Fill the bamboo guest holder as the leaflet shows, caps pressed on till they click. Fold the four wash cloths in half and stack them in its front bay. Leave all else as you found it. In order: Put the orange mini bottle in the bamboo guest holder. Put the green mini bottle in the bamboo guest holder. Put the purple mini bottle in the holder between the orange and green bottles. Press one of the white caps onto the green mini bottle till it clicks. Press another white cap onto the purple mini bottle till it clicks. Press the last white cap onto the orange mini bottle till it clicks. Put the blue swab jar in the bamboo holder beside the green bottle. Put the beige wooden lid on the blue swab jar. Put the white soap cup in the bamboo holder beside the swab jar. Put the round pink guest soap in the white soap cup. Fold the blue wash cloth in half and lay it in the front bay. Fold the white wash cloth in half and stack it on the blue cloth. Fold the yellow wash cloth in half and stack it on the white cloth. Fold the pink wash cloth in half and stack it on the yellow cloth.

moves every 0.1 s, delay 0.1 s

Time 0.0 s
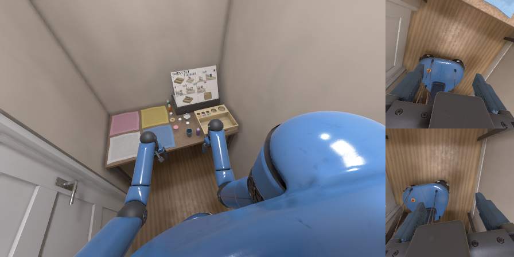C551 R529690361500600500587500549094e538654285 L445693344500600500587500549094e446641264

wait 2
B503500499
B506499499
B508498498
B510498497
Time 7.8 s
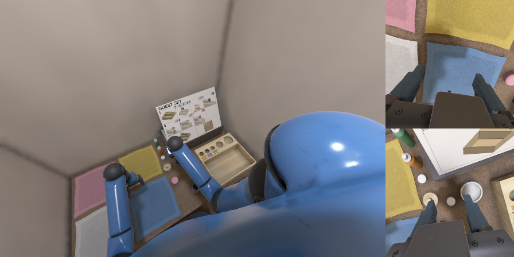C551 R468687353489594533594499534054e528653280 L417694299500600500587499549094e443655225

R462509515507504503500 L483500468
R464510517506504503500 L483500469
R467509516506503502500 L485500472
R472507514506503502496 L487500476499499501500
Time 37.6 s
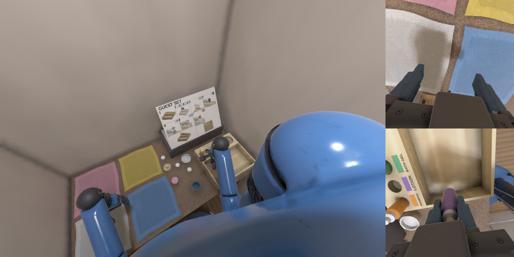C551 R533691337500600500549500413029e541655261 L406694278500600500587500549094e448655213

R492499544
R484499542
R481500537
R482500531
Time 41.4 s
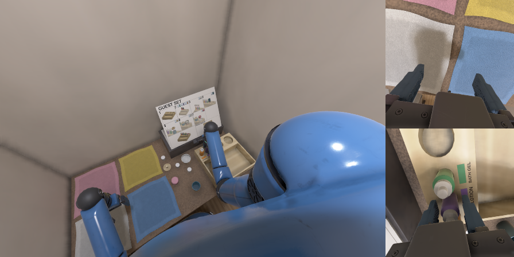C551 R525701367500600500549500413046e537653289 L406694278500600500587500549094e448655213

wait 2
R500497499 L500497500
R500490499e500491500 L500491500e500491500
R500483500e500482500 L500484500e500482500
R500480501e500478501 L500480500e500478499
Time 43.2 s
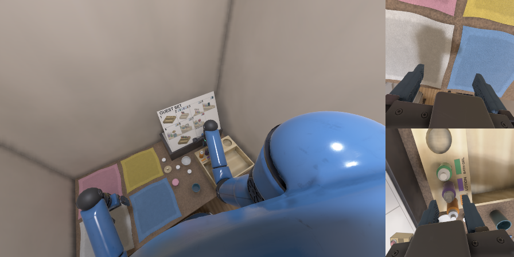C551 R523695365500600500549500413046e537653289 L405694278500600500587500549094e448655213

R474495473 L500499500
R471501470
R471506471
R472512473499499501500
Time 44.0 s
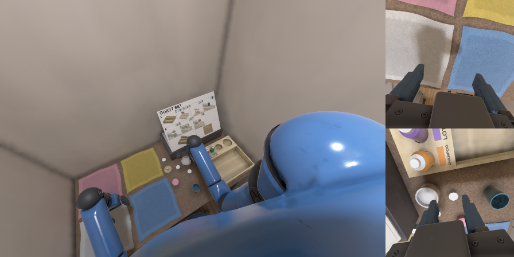C551 R499706343500600500550499413046e538655273 L406694278500600500587500549094e448655213

R487530489
R490524492
R492517494
R495510496
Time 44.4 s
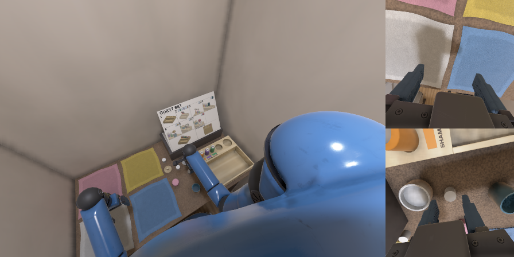C551 R494717339500600499550500413046e538655272 L406694278500600500587500549094e448655213

R498504499
R500501500
hold
hold
R501508500500501500494
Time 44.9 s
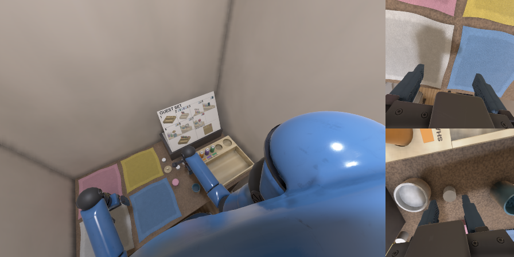C551 R494718339500600500550500413046e538655272 L406694278500600500587500549094e448655213

R501516501
R500519501501500500493
R500518500
R500515500
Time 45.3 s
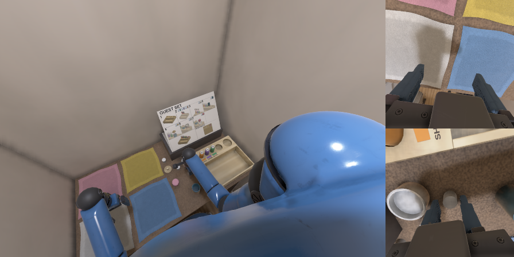C551 R494725339500600500549500413039e538655273 L406694278500600500587500549094e448655213

R500511500
R501506500
hold
hold
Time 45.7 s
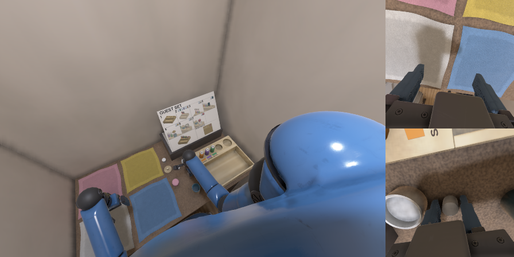C551 R494730339500600500549500413039e537655273 L406694278500600500587500549094e448655213

hold
R500500500500500500461
hold
hold
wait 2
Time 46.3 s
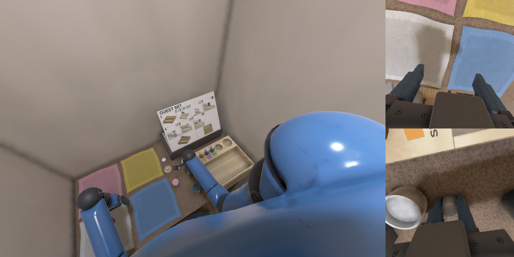C551 R494730339500600500549500413028e537655273 L406694278500600500587500549094e448655213

hold
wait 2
R499491499
R500481499
R501470500
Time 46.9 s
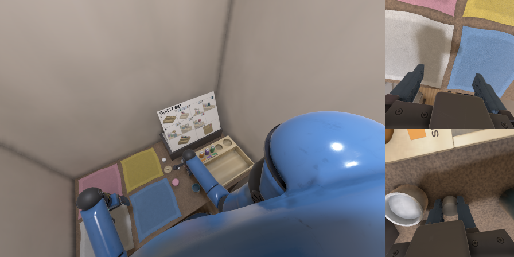C551 R494725339500600501549501413028e538655272 L406694278500600500587500549094e448655213

R503461501
R510458502
R516460503499500499500
R521463504
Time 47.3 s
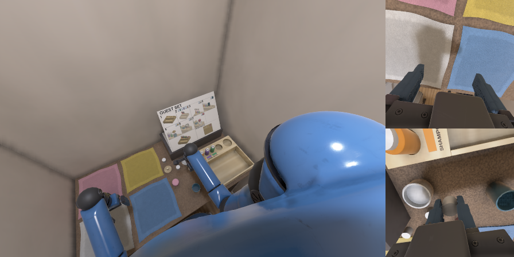C551 R498708340500600500549501413028e539655271 L406694278500600500587500549094e448655213

R524465507
R528470511
R532476516
R534485521
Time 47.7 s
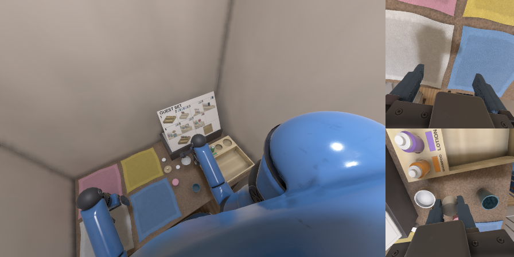C551 R510694344500600500549500413028e539655272 L406694278500600500587500549094e448655213

R535492525
R535496527
R535498527
R533499528
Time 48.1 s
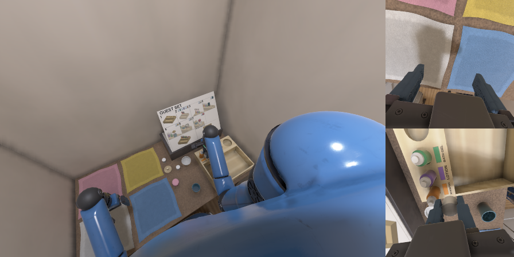C551 R524692354500600500549500413028e539655278 L406694278500600500587500549094e448655213

R530500530
R520501532
R510501530
R503504522
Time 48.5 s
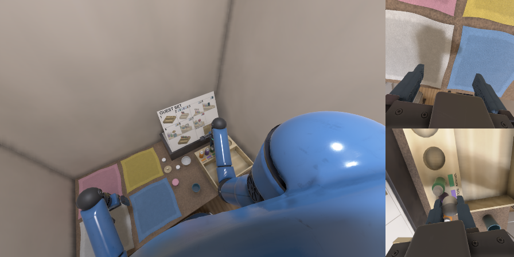C551 R535692369500600499549499413028e539652292 L405694278500600500587500549094e448655213

R500506513
R499503506
R500500501
hold
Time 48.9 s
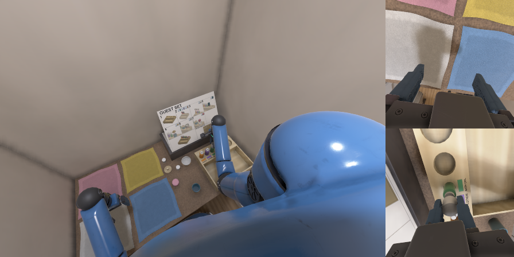C551 R535694373500600500549500413028e539651295 L406694278500600500587500549094e448655213

hold
hold
R500502501
R501504501
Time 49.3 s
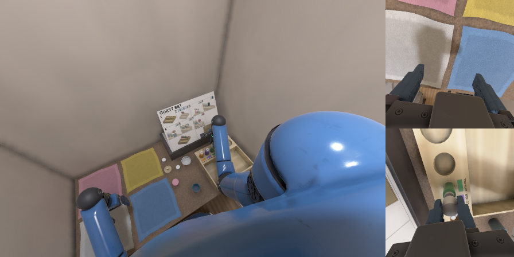C551 R535694373500600500549500413028e539651295 L405694278500600500587500549094e448655213

R501505500
R500505499
R500505500
R500505500
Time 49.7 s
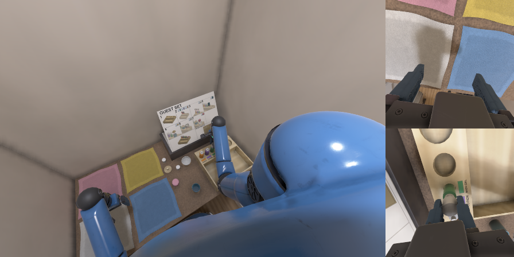C551 R535697373500600500549500413028e539651294 L405694278500600500587500549094e448655213

R500505500
R500506500
R500505500
R500505500
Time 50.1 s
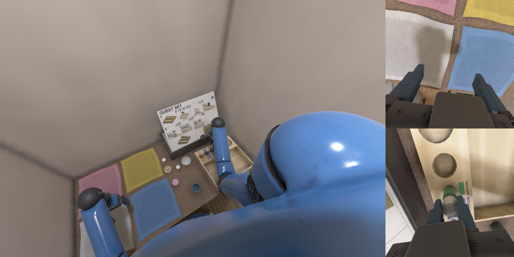C551 R535699373500600500549500413028e539651294 L406694278500600500587500549094e448655213

R500505500
R500505499
R500500499
hold
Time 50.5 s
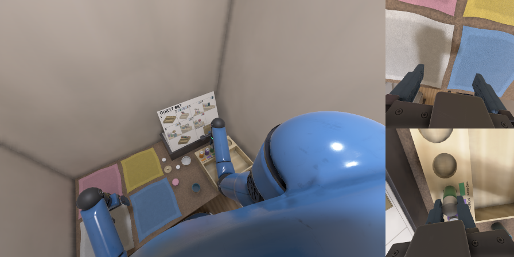C551 R535700374500600500549500413028e539651295 L406694278500600500587500549094e448655214

hold
hold
R500500500
hold
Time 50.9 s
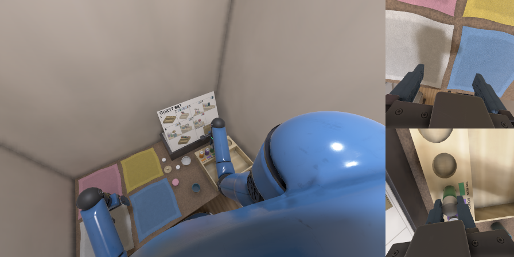C551 R535700373500600500549500413028e539651294 L406694278500600500587500549094e448655213

R501501500
R501504500
R500507500
R500509500
hold
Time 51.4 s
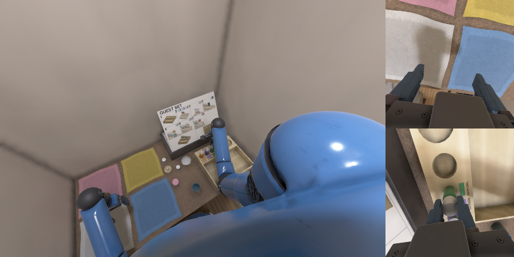C551 R535700374500600500549500413028e539651295 L406694278500600500587500549094e448655214

R501510500
hold
R501511499
hold
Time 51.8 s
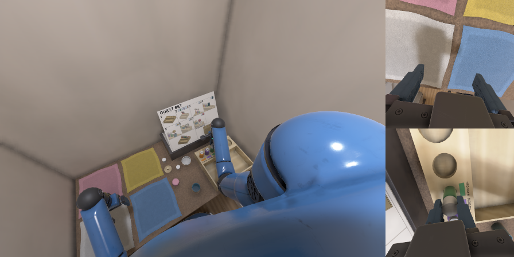C551 R536700374500600501549500413028e540651295 L406694279500600500587500549094e448655214

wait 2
R500512500
hold
R501512499
hold
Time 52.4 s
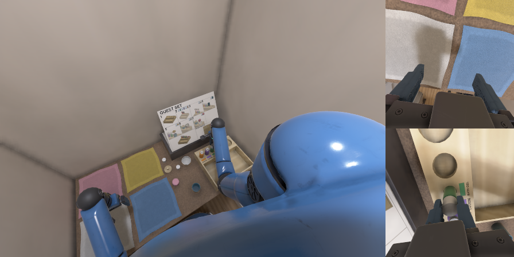C551 R535700374500600501549500413028e539651296 L406694279500600500587500549094e448655214

hold
R501509499
R501507499
R500505500
R500502499
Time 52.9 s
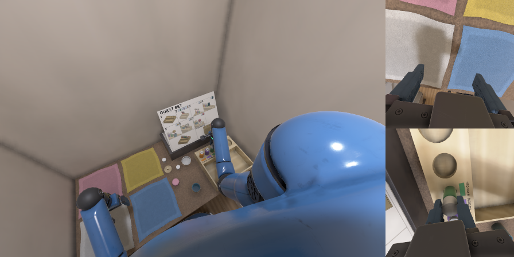C551 R535700374500600501549500413028e539651295 L406694278500600500587500549094e448655214

hold
hold
hold
R501500499
R501498500
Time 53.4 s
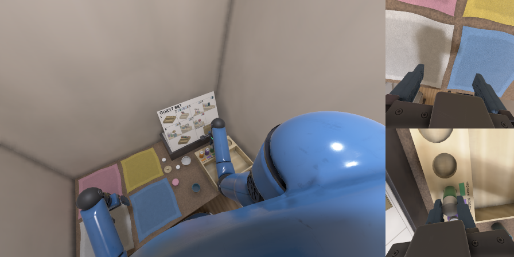C551 R535700373500600500549500413028e539651294 L406694278500600500587500549094e448655213

R500497501
R500496500
hold
hold
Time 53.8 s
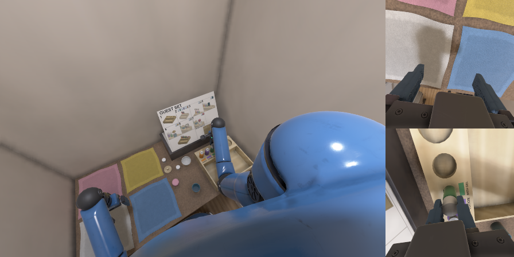C551 R535699373500600500549500413028e539651294 L405694278500600500587500549094e448655213

hold
hold
R500502500
R500504500
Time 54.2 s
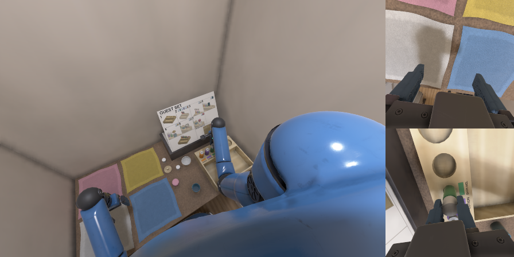C551 R535699373500600500549500413028e539651294 L406694278500600500587500549094e448655213

hold
R500500500500500500514
hold
R500500500
hold
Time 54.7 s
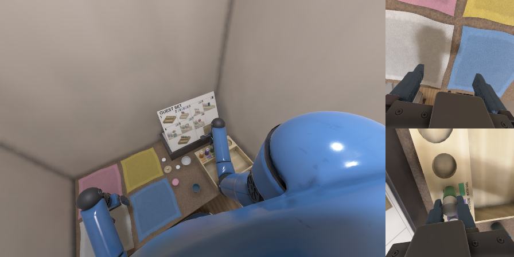C551 R535700373500600500549500413033e539651294 L406694278500600500587500549094e448655213

hold
hold
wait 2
R500491499
R498483498
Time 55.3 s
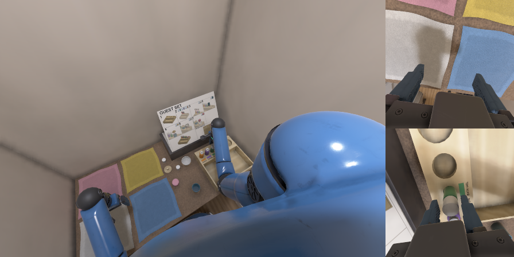C551 R535700373500600500549500413042e539651294 L406694278500600500587500549094e448655213

R488481494
R477483488
R468490483
R463497481
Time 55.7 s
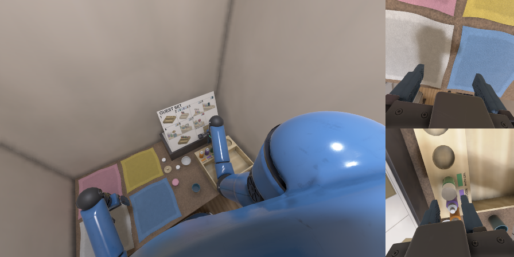C551 R530693370500600500549500413042e538652293 L405694278500600500587500549094e448655213

R461501479500500501500
R460502479
R461503479
R461505480
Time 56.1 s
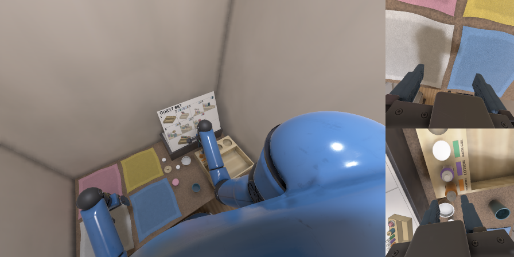C551 R513692361500600500549500413042e535653287 L406694278500600500587500549094e448655213

R462510482
R463516484
R465523487
R468528490
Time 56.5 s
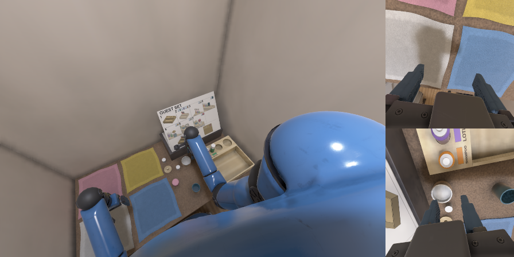C551 R494698352500600500549500413042e532653284 L406694278500600500587500549094e448655213

R470531492
R471531492
R474528493
R477524494
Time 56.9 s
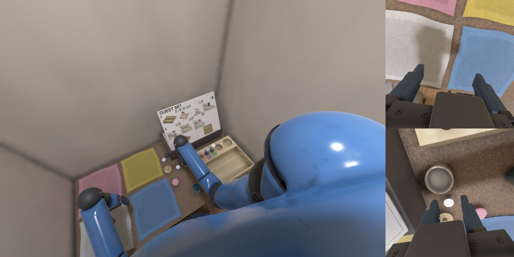C551 R481712348500600500549500413042e528653285 L406694278500600500587500549094e448655213

R483518496
R489512498
R494506499
hold
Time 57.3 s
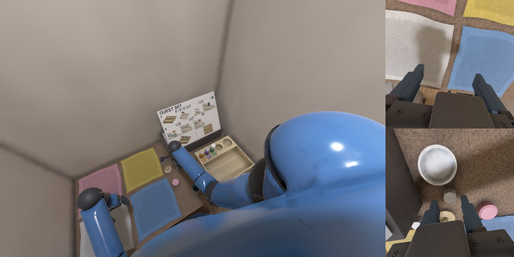C551 R474719347500600500549500413042e526652286 L406694278500600500587500549094e448655213

hold
hold
R501508499
R501516499
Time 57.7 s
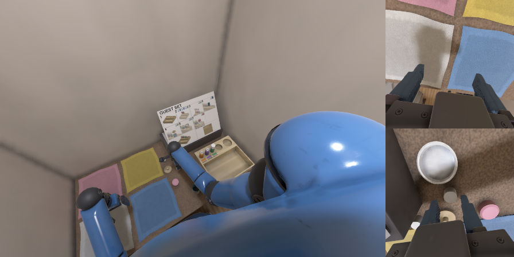C551 R474719347500600500549500413042e525652286 L405694278500600500587500549094e448655213

R501518500
R500517500
R500514500
R500510500
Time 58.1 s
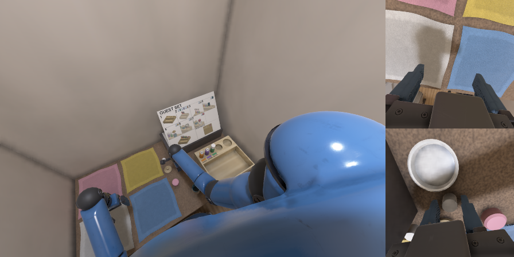C551 R474728346500600500549500413042e525652287 L406694278500600500587500549094e448655213

R500506500
hold
hold
hold
R501499500500500499460
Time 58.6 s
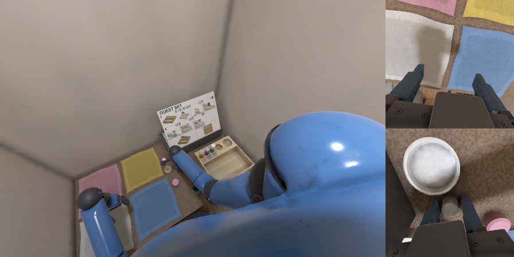C551 R474730347500600500549500413042e524652287 L406694278500600500587500549094e448655213

R501499500500500499460
R500500500500500500460
hold
R500500500500500500471
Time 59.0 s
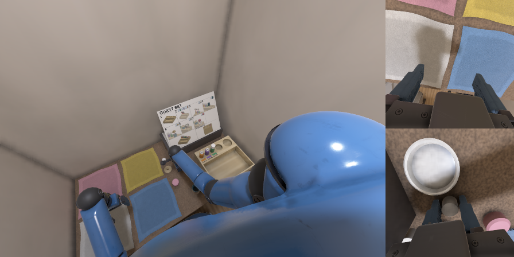C551 R474730347500600500549500413029e524652288 L406694278500600500587500549094e448655213

hold
hold
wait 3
R500491499
R500481500
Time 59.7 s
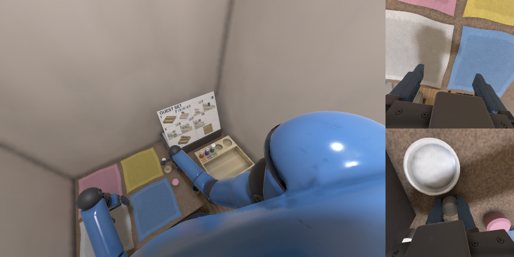C551 R474728347500600500549500413028e525652287 L406694278500600500587500549094e448655213

R501470500
R504462500
R511461501
R518463503
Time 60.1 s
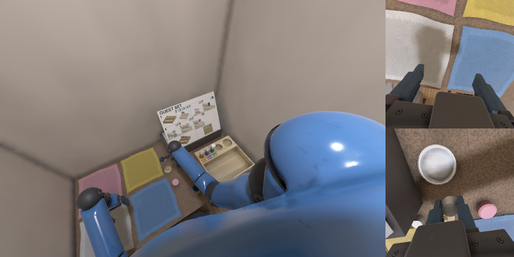C551 R475715347500600500549500413028e526652286 L406694278500600500587500549094e448655213

R524466505
R529469506500500500500
R532472507
R533474508
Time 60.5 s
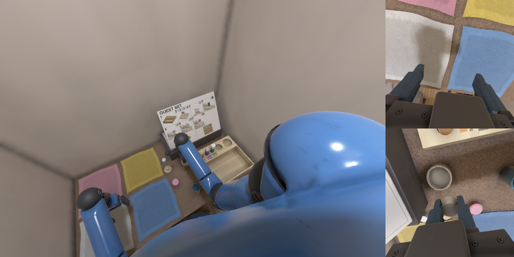C551 R486700349499600501549501413028e530653283 L406694278500600500587500549094e448655213

R535479510
R537484514
R538491517
R538496520
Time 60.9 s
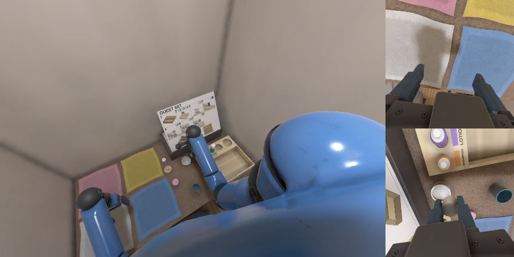C551 R504691355499600500549501413028e534654284 L406694278500600500587500549094e448655213

R538499521
R537500521
R534501519
R528502516
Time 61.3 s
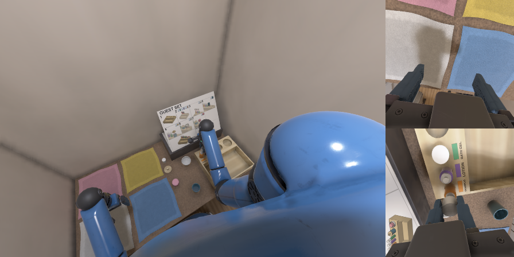C551 R519691363499600500549500413028e536653287 L405694278500600500587500549094e448655213

R518506510
R508510504
R502507501500500500500
hold
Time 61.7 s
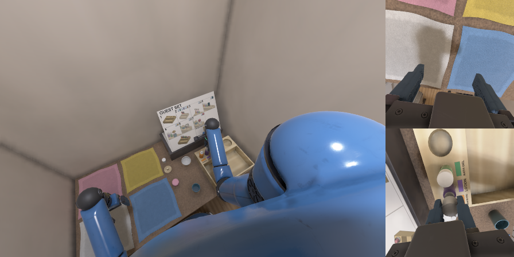C551 R525694367500600500549500413028e537652290 L405694278500600500587500549094e448655213

hold
hold
R500501501
R500503501
R500505501
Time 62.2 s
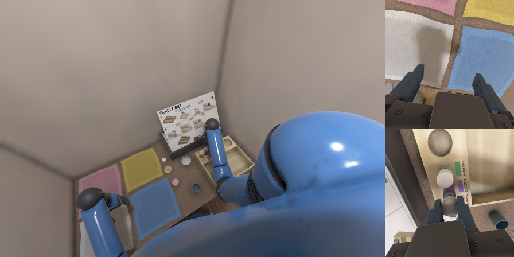C551 R525695367500600500549500413028e537652290 L405694278500600500587500549094e448655213

R500506500
R500505500
R500505500
R501505500
